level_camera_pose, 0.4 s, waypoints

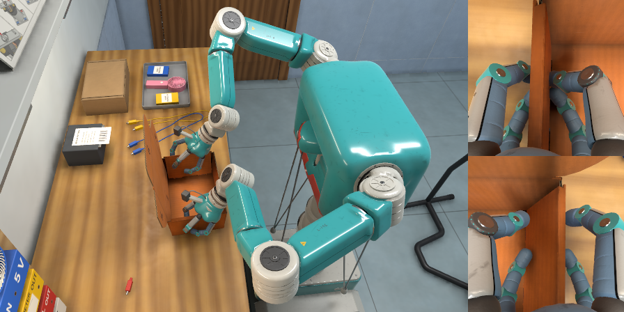R -139 901 763, -63 76 -15, 38 47 80, 48, tips 0 -30 123, 32 0 123, 0 31 123, -31 0 123. L -96 932 551, -60 77 -20, -70 -38 60, 10, tips 0 10 119, 15 0 119, 0 -14 118, -13 0 118. Base. Camera 958, 2 75 66, 100 -3 0
R465725441437576485538547580048t500500500i500500500m500500500r500500500 L476733388440577480430462560010t500500500i500500500m500500500r500500500 B500500500

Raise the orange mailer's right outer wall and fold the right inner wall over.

R465729442436576487539546580043t500507500i501500500m500501500r508500500 L476734388439576480431460560000t502490494i484495490m508518488r503495498
